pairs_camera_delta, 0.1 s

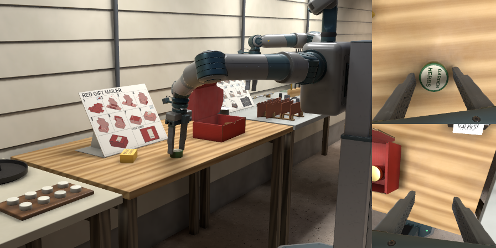R 359 -198 2501, -10 99 6, 55 0 84, 72. L -42 107 1919, -9 96 26, 56 -17 81, 72. Base. Camera 534, 0 -98 -21

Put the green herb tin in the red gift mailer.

R: position x=+0 y=+0 z=+0 | L: position x=+0 y=+13 z=+3 rotation rx=+0.2 ry=+0.0 rz=+0.2 | base forward=+0 left=+0 turn_left=+0.0
